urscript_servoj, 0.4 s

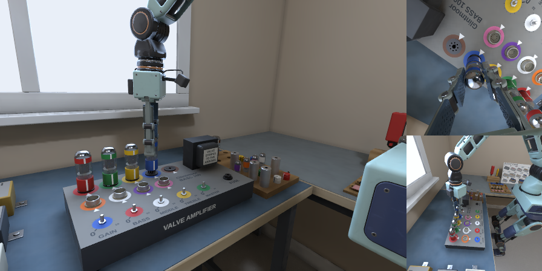R joints -7 42 16 93 -14 47 -26, 541 167 135, 0 1 -100, -81 58 1, 30. Torso joints 388. Base. Camera 51 382 297, 76 -60 -24, -61 -79 5
servoj([-0.1163, 0.7332, 0.2749, 1.6195, -0.2386, 0.8242, -0.4590])
rq_move(199)
set_torso([0.388])
set_base([0.000, 0.000, 0.0000])

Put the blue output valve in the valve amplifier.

servoj([-0.1148, 0.7395, 0.2780, 1.6224, -0.2470, 0.8168, -0.4776])
rq_move(220)
set_base([0.000, 0.000, -0.0004])
